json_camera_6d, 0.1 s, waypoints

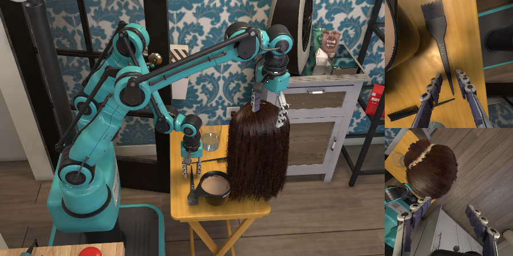R 232 -40 1216, 1 76 64, 62 50 -61, 87. L -2 185 1621, 1 76 65, -100 2 -2, 36. Camera 1209, 0 -76 -65
{"right": {"position": [0.232, -0.040, 1.216], "rotation": [0.788, -0.401, 0.467, 0.615, 0.505, -0.606], "gripper": 0.087}, "left": {"position": [-0.002, 0.185, 1.621], "rotation": [0.028, 0.646, -0.763, -1.000, 0.022, -0.018], "gripper": 0.036}}

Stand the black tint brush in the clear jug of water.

{"right": {"position": [0.233, -0.040, 1.218], "rotation": [0.787, -0.404, 0.467, 0.617, 0.508, -0.601], "gripper": 0.086}, "left": {"position": [-0.002, 0.189, 1.624], "rotation": [0.030, 0.644, -0.764, -1.000, 0.022, -0.021], "gripper": 0.036}}
